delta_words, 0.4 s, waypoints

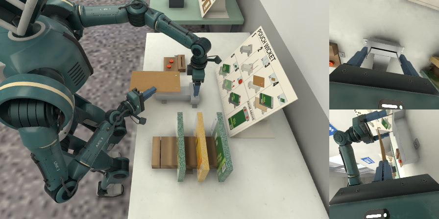R -55 657 590, 72 1 70, -1 100 0, 1. L 137 686 645, 0 100 -1, -1 -1 -100, 89. Base. Camera 762, -1 80 59, 100 1 0

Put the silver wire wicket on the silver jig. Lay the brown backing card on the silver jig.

R right 1 up 1 tipaway 0 close 1 L up 4 tipaway 0 open 21 B499500500
